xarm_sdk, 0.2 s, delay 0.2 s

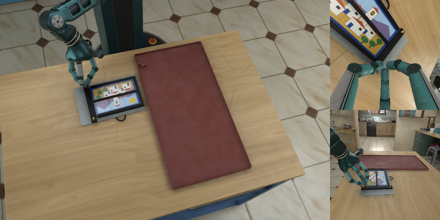R 303 -388 56, 49 -29 -82, -9 -95 29, 7, tips 0 -13 150, 10 6 149, -9 5 150. Base. Camera 907 -517 1028, -32 29 -90, 58 81 5
arm.set_servo_cartesian([303.0, -388.1, 56.0, 160.7, -29.6, 4.7])
arm.set_gripper_position(40)
arm.move_thumb(0.0, -12.7, 150.1)
arm.move_index(10.5, 6.0, 149.3)
arm.move_middle(-9.1, 5.3, 149.5)
base.move(0.0, 0.0, 0.0)

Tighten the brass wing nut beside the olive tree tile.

arm.set_servo_cartesian([303.5, -387.6, 53.5, 160.8, -29.7, 5.1])
arm.set_gripper_position(103)
arm.move_thumb(0.0, -17.7, 152.1)
arm.move_index(14.5, 9.1, 152.3)
arm.move_middle(-15.1, 8.3, 152.5)
